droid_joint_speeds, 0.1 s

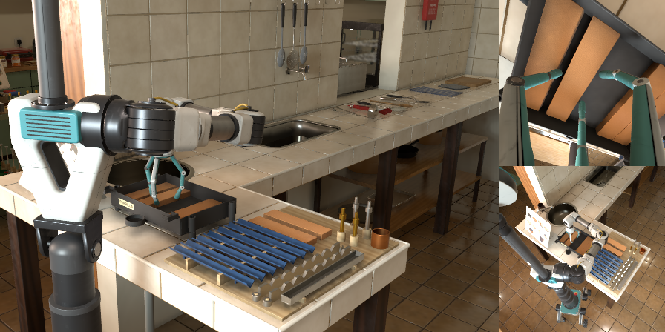R joints 78 25 -84 82 -101 89 -3, 548 -28 60, 0 0 -100, -51 -86 0, 84, tips 0 -52 200, 40 24 200, -40 24 200. Torso joints 465. Base. Camera -1115 -669 743, 93 20 -31, 21 -98 2

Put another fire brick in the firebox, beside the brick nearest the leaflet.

[0.22, 0.16, 0.16, 0.14, 0.19, 0.27, 0.36, 0.50, 0.000, -0.012, 0.000, 0.013, 0.004, 0.000, -0.018, -0.001, -0.001, 0.000, 0.000, 0.000, 0.00]
